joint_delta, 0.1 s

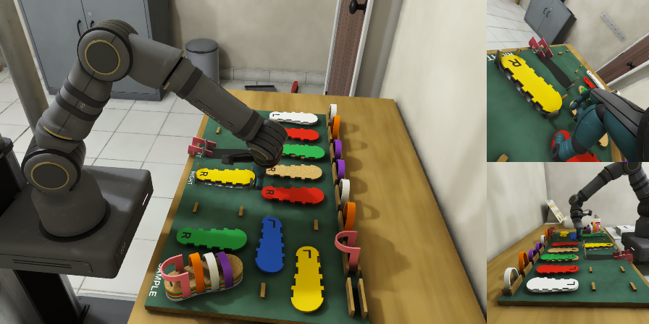R joints -17 27 -14 101 51 62 -114, 458 142 52, -1 0 -100, 0 100 0, 31, tips 12 9 91, 13 69 92, 5 37 62. Torso joints 461. Base. Camera 488 -570 650, -8 79 -61, 99 10 1

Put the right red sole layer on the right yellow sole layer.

R539607499329495561525501t500500500i500500500m500500500 B500500500
